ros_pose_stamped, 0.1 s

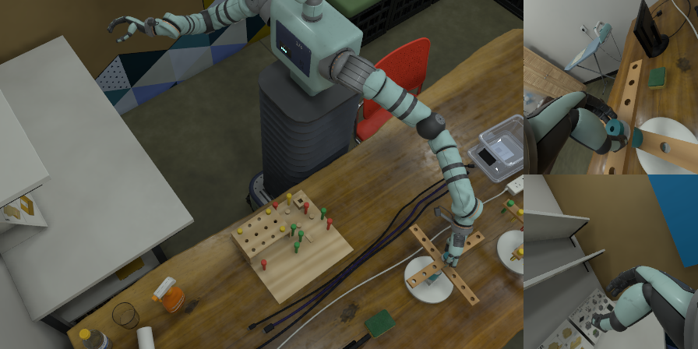R 524 -426 580, 97 -4 -22, -1 -99 15, 42, tips 13 12 104, 18 67 105, 3 67 105. L 43 808 248, 0 -1 -100, -69 -72 1, 29, tips 14 -19 104, 18 -60 105, 3 -62 105. Base. Camera 849 931 1809, -28 -41 -87, -80 60 -3
right_pose: {position: {x: 0.5242, y: -0.4262, z: 0.5800}, orientation: {x: 0.781, y: 0.046, z: 0.619, w: 0.062}}
right_gripper: {position: 0.0421}
right_thumb: {thumb_x: 0.0128, thumb_y: 0.0121, thumb_z: 0.1043}
right_index: {index_x: 0.0175, index_y: 0.0665, index_z: 0.1051}
right_middle: {middle_x: 0.0035, middle_y: 0.0672, middle_z: 0.1048}
left_pose: {position: {x: 0.0433, y: 0.8077, z: 0.2485}, orientation: {x: 0.927, y: -0.374, z: -0.001, w: 0.004}}
left_gripper: {position: 0.0294}
left_thumb: {thumb_x: 0.0136, thumb_y: -0.0190, thumb_z: 0.1042}
left_index: {index_x: 0.0183, index_y: -0.0601, index_z: 0.1052}
left_middle: {middle_x: 0.0034, middle_y: -0.0619, middle_z: 0.1050}
base: {forward: 0.0000, left: 0.0000, turn_left: 0.000}

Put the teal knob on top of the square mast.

right_pose: {position: {x: 0.5235, y: -0.4268, z: 0.5801}, orientation: {x: 0.781, y: 0.046, z: 0.620, w: 0.062}}
right_gripper: {position: 0.0424}
right_index: {index_x: 0.0175, index_y: 0.0663, index_z: 0.1050}
right_middle: {middle_x: 0.0034, middle_y: 0.0670, middle_z: 0.1047}
left_pose: {position: {x: 0.0450, y: 0.8079, z: 0.2487}, orientation: {x: 0.986, y: -0.169, z: 0.000, w: 0.000}}
left_gripper: {position: 0.0382}
left_thumb: {thumb_x: 0.0135, thumb_y: -0.0149, thumb_z: 0.1042}
left_index: {index_x: 0.0183, index_y: -0.0644, index_z: 0.1052}
left_middle: {middle_x: 0.0034, middle_y: -0.0662, middle_z: 0.1050}
base: {forward: 0.0001, left: 0.0001, turn_left: 0.000}
